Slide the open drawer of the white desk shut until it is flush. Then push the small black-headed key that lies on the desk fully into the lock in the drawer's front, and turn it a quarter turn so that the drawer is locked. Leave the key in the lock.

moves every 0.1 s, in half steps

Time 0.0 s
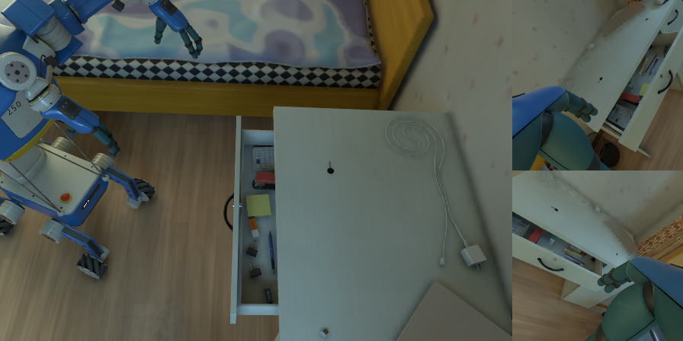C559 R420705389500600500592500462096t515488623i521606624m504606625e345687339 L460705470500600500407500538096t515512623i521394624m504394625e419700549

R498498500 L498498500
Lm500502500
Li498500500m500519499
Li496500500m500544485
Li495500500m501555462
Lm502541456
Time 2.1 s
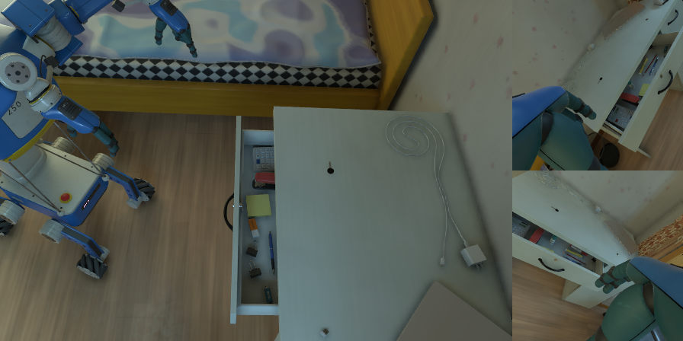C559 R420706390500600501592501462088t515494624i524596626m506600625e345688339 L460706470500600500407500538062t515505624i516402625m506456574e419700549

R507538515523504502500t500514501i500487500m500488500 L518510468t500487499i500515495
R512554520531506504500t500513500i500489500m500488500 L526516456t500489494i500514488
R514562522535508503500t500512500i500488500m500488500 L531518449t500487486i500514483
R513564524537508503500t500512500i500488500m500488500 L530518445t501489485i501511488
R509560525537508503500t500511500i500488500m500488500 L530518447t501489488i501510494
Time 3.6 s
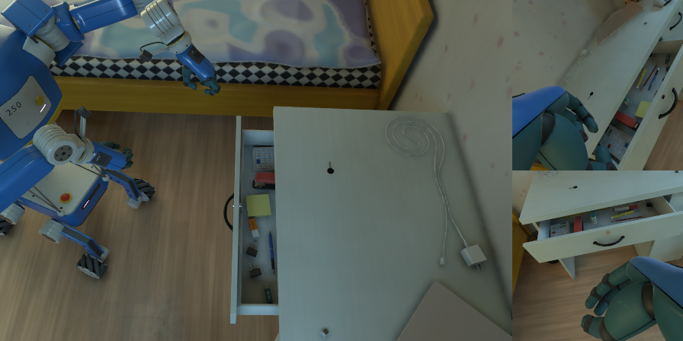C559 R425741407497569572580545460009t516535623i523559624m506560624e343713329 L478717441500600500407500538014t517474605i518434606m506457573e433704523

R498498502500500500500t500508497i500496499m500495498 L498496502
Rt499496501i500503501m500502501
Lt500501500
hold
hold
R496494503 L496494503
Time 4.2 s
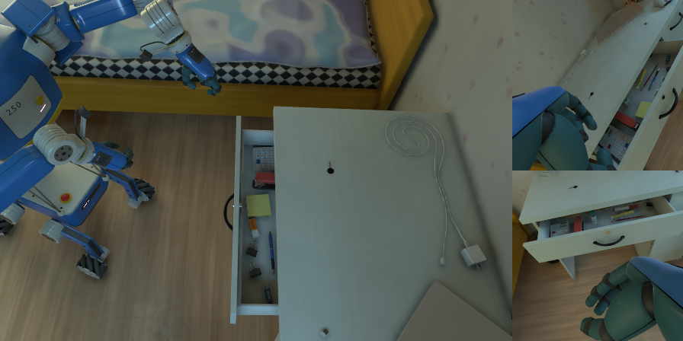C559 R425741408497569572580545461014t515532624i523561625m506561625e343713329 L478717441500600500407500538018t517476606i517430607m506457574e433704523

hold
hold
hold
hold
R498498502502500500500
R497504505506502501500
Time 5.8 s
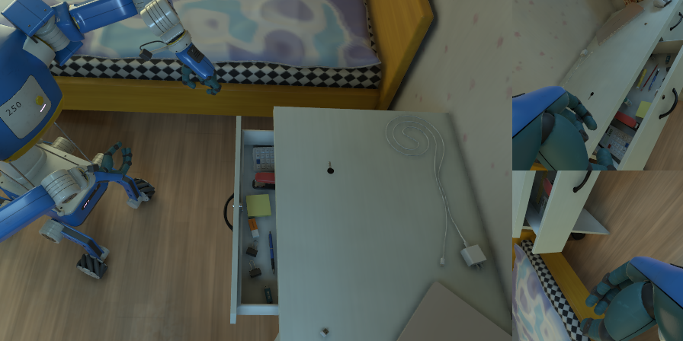C559 R420757418525494597543590494014t515532624i523561625m506561625e331734325 L478717441500600500407500538018t517476606i517430607m506457574e433704523

R476546494584550545500
R476546482585554548500e431564501
R476550470585558550500e426564507
R472552461585558550500e424554509
R468556453583558549500e425544511
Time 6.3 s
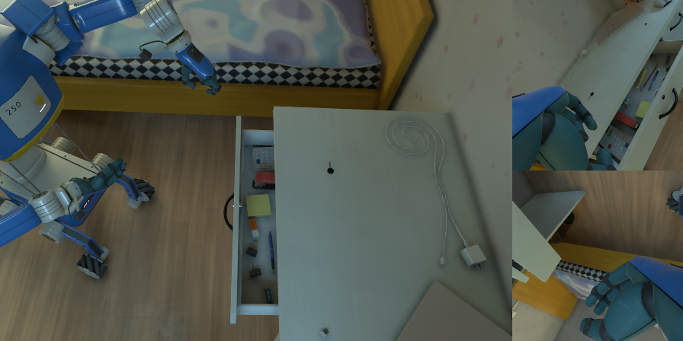C559 R416768410574458552514586549014t515532624i523561625m506561625e314749325 L478717441500600500407500538018t517476606i517430607m506457574e433704523

R463562446579558550500e425534513
R457560445572556545500
R450564445567556542500
R447564447560554537500e434520517
R446558454553548532500e444512515
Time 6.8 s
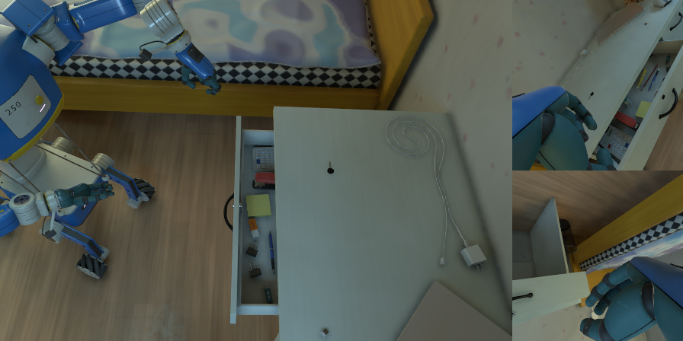C559 R406785394597478490521552583014t515532624i523561625m506561625e296755329 L478717441500600500407500538018t517476606i517430607m506457574e433704523

R449550459544542528500e456504513
R455542468535536522500e463504511
R462534475528530517500
R470522483519520513500
R482512491509512506500
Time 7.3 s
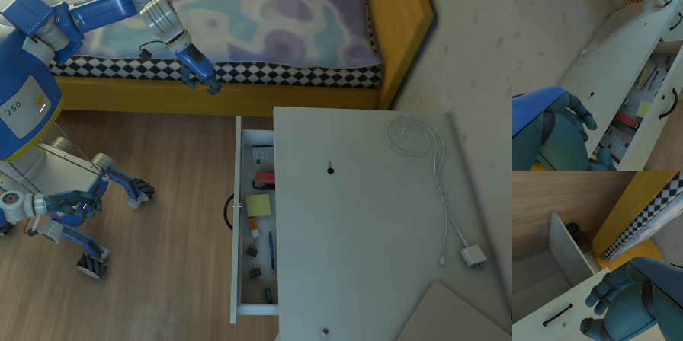C559 R397795386593499463535535587014t515532624i523561625m506561625e287756331 L478717441500600500407500538018t517476606i517430607m506457574e433704523

hold
hold
R500496502500500500500
hold
hold
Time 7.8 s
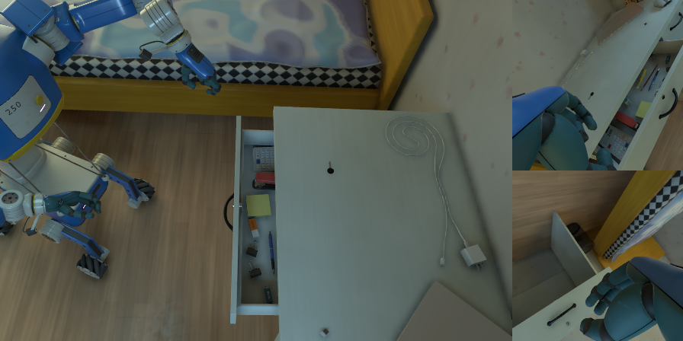C559 R396795386592500461536534587014t515532624i523561625m506561625e287756332 L478717441500600500407500538018t517476606i517430607m506457574e433704523

B502498502
R498498500 B509495506
B518489512
B527483518
B535478524
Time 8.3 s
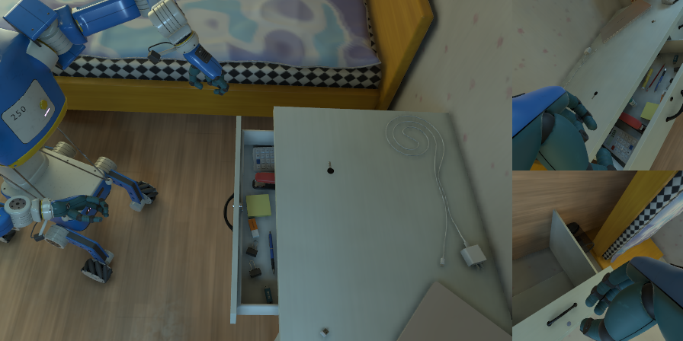C559 R405795382594500465533535588014t515532624i523561625m506561625e295756325 L485717441500600500406500534018t517476606i517430607m506457574e435704520

B543474530
B549470534
B554467538
B559465541
B562464542
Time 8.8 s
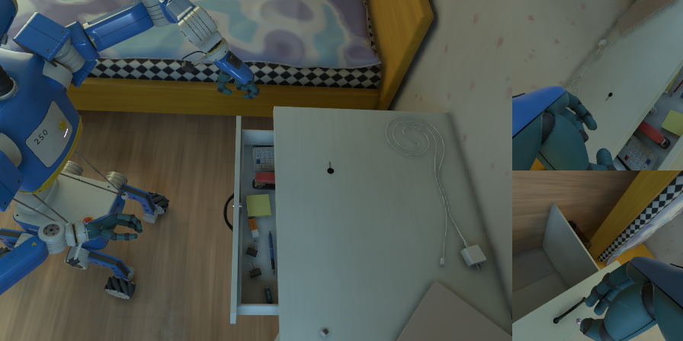C559 R434795369597500478521534591014t515532624i523561625m506561625e330756300 L505717438500600500402500522018t517476606i517430607m506457574e445704511

B563463543
B562463543
B560464542
B556466538
B552469535
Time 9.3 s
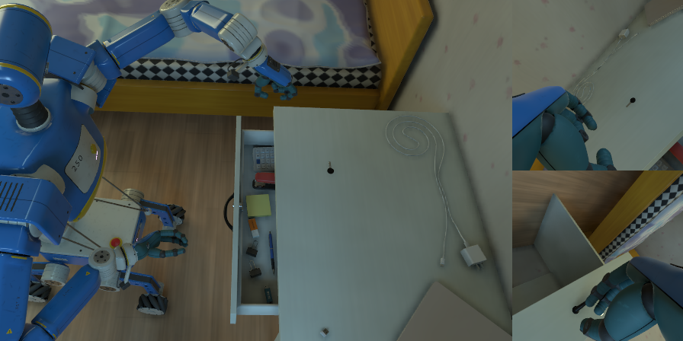C559 R469796359600500492508534594014t515532624i523561625m506561625e377756276 L529717437500600500400500507018t517476606i517430607m506457574e459704502

B546472532
B538477527
B531481522
B522486516
B513492509
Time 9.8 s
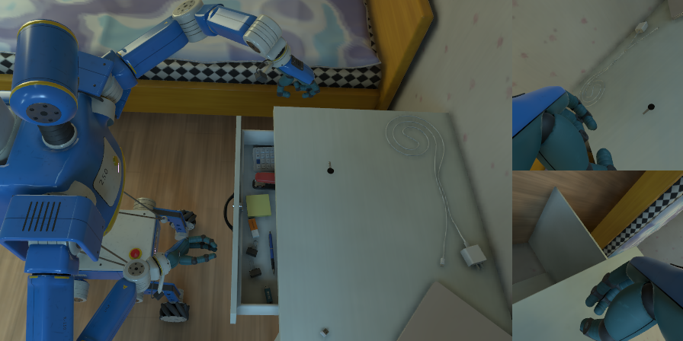C559 R489796356600500500500534594014t515532624i523561625m506561625e407756265 L543717439499600500400499499018t517476606i517430607m506457574e468704498

hold
hold
hold
hold
hold
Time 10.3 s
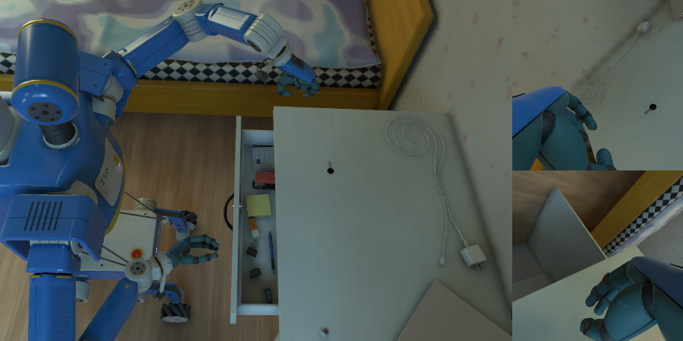C559 R489795357600500500500534594014t515532624i523561625m506561625e409756264 L543717440500600500400500499018t517476606i517430607m506457574e469704497

hold
hold
hold
R514498501 L507508495
R531498500 L517520487
R541496500 L531536480
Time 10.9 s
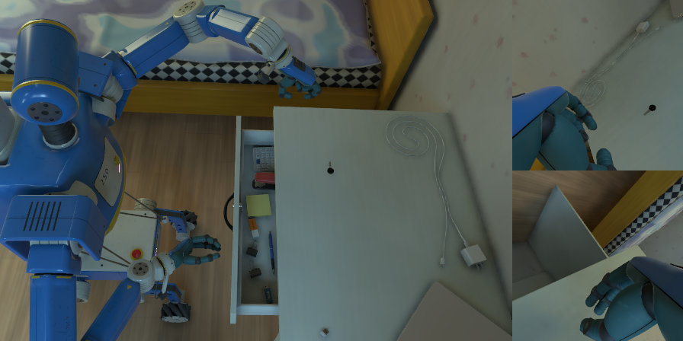C559 R492796357600500500500534594014t515532624i523561625m506561625e410757265 L544719438500600500400500499018t517476606i517430607m506457574e470705496

R539498500 L538544475
R533498501 L541548472
R528498502 L539548469
R524496501 L539548471
R524496501 L541548472
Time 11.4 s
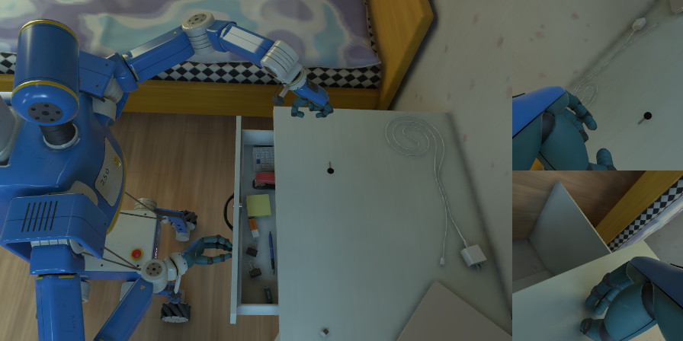C559 R499796357600500500500534594015t515531624i523561625m506561625e415758266 L554730432499600500400499499018t517476606i517430607m506457574e476710489

R533496499 L543548472
R543496499t501502500m500499500 L545552470
R555496499t501506499i500498499m500497499 L545552470
R564496499t501509498i500496499m500496498 L543552472
R571496500 L543550472
